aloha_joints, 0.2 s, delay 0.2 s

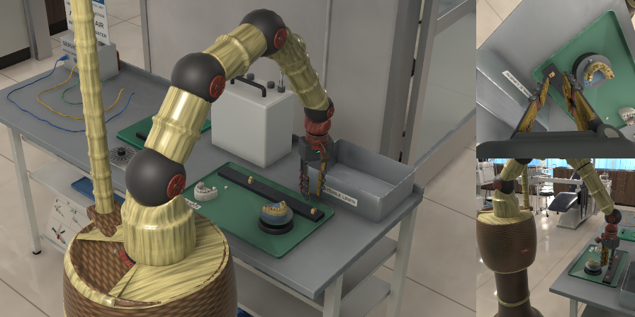R joints -23 40 31 73 0 36 -53, 626 254 109, -1 0 -100, -97 25 1, 32. Torso joints 418. Base. Camera -417 -1181 1355, 41 74 -54, 88 -48 0
[-0.400, 0.698, 0.549, 1.274, 0.007, 0.626, -0.928, 0.24, 0.418, 0.000, 0.000, 0.000]

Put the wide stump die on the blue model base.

[-0.386, 0.779, 0.542, 1.209, 0.007, 0.616, -1.499, 0.24, 0.418, 0.000, 0.000, 0.000]
